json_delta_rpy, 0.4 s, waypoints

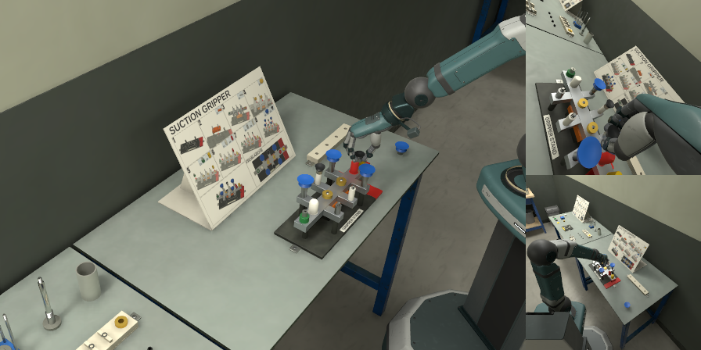R 452 -206 990, 0 -4 -100, 89 -46 2, 9, tips 15 34 123, 23 58 125, 5 57 124. Base. Camera 1161 869 1906, -29 -73 -62, -94 34 5

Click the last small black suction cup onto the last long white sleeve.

{"arm": {"position": {"x": 40.4, "y": 54.5, "z": -8.6}, "rotation": {"roll": -0.1, "pitch": -0.4, "yaw": 8.3}, "grip": 0.01, "thumb": {"thumb_x": 1.1, "thumb_y": 14.2, "thumb_z": -4.8}, "index": {"index_x": -1.3, "index_y": -7.2, "index_z": -2.2}, "middle": {"middle_x": -0.1, "middle_y": -6.5, "middle_z": -2.8}}, "base": {"forward": -0.3, "left": 0.0, "turn_left": 0.0}}
